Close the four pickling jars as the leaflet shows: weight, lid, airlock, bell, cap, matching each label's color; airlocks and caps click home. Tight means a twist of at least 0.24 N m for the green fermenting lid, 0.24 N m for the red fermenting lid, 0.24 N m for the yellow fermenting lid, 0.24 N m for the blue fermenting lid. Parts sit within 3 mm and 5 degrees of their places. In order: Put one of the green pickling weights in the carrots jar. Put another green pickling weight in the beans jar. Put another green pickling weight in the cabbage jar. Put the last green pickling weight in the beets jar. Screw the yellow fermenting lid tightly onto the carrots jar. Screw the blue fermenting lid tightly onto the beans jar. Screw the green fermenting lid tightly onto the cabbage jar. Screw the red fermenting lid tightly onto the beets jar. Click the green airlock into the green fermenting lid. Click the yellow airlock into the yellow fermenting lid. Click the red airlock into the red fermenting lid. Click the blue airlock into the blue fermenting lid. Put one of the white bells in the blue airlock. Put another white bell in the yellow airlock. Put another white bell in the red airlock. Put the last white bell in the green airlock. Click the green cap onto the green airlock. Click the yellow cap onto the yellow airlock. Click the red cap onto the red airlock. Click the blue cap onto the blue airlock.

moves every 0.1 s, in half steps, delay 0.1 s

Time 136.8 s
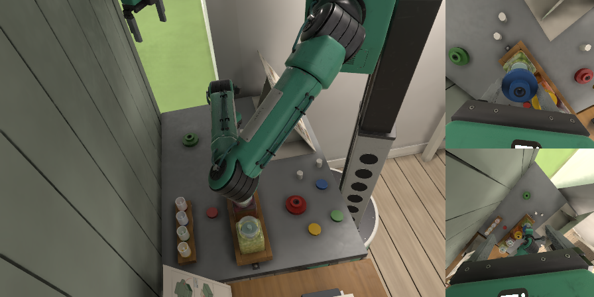C548 R431613473500600500548500587110e499554538 L477717456500600500573500432073e487654364

L503498503
hold
hold
L508512508e495502505
L514526513
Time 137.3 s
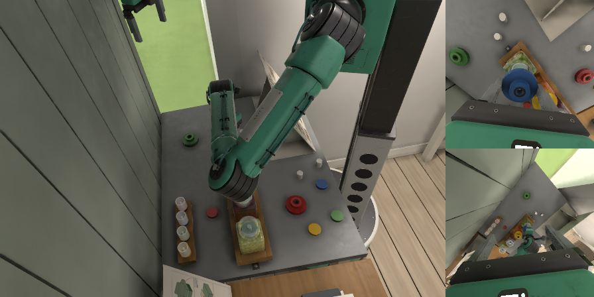C548 R431613473500600500548500587110e499554538 L478717457500600500573500432073e486654365

L511530510
L505528505
L502524501
L502520499
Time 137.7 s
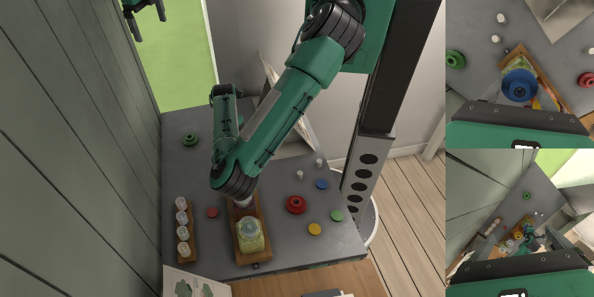C548 R431613473500600500548500587110e499554538 L479724458500600500573500432073e487657366

L502514501
L502510501
L502504501
hold
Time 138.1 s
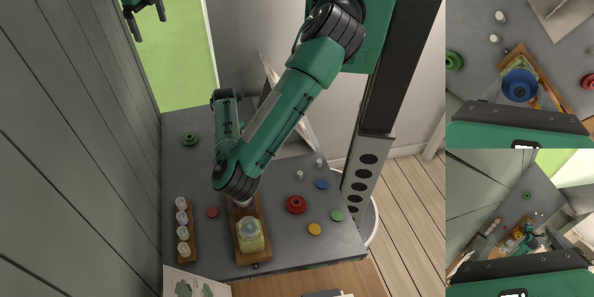C548 R431613473500600500548500587110e499554538 L479727458500600500573500432073e488658367

hold
L502498501500506500500
L502500501500538500500
L502502501500572500500
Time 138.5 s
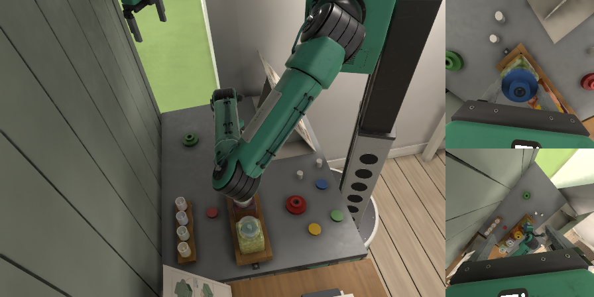C548 R431613473500600500548500587110e499554538 L479727458500600500569500428073e487657367

L502502501500588500500
L502502501500592500500
L502500501500592500500
L502500501500592500500
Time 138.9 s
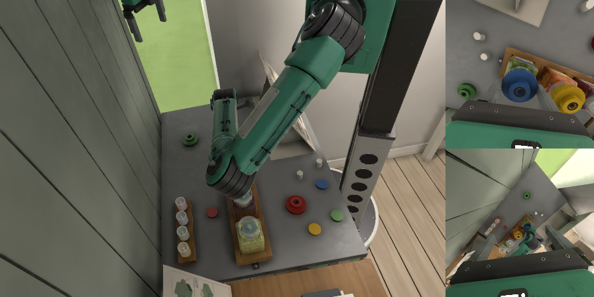C548 R431613473500600500548500587110e499554538 L479727458500600500511500401073e483653367

L502500501500592500500
L502502501500592500500
L501500502500592500500
L501500504500590500500
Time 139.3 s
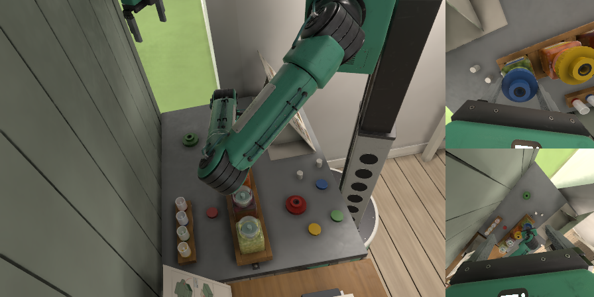C548 R431613473500600500548500587110e499554538 L479727458500600500444500417073e479648368

L501500504499590502500
L503502503501592502500
L502500501500592500500
L503500503499590502500
